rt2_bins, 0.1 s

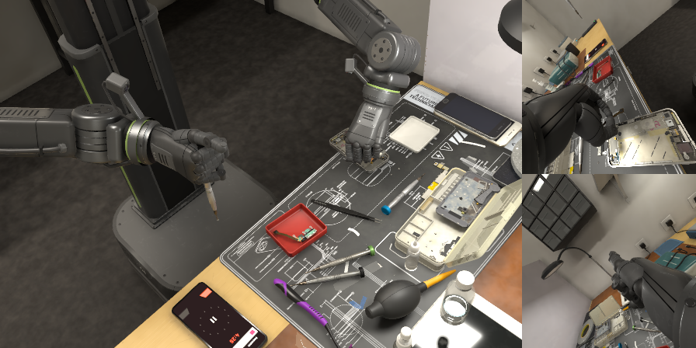R 530 -138 287, 40 91 -5, 92 -40 0, 0, tips 46 84 65, 19 39 47, 4 38 45, -11 35 39, -24 37 53. L 528 117 30, -1 0 -100, -23 97 0, 0, tips 15 -33 91, 16 -44 92, 5 -37 58, -8 -33 52, -18 -33 47. Base. Camera 937 -415 763, -53 39 -75, 69 72 -11

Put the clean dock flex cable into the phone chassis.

0 128 128 128 128 128 128 255 128 128 128 128 128 128 128 128 128 128 128 128 128 128 128 128 128 127 128 128 128 255 128 128 128 128 128 128 128 128 128 128 128 128 128 128 128 128 128 128
